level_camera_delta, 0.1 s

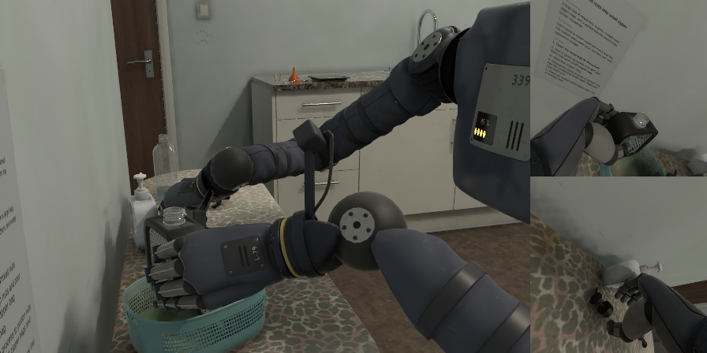R -170 364 922, -3 86 51, -93 -21 30, 41, tips 14 19 124, 21 75 125, 4 75 125, -13 76 122, -28 77 110. L -100 239 517, -50 44 75, 85 6 53, 34, tips 15 -21 124, 21 -70 126, 4 -70 125, -12 -70 121, -28 -88 110. Camera 1126, -1 27 96, 100 3 0

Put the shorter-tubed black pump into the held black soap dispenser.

R500514500500500501499t500500500m500500500r500499500l500499500 L500500500500500500485t502465488i499519495m500510497r500505499l500499500
